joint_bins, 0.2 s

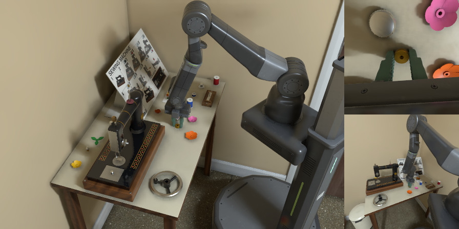R joints -44 65 96 0 19 -79, 421 262 15, 0 0 -100, -84 -55 0, 24. Torso joints 531. Base. Camera -559 1095 1231, 58 -47 -67, -63 -77 0

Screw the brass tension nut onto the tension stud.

128 123 130 128 131 128 43 128 128 128 128
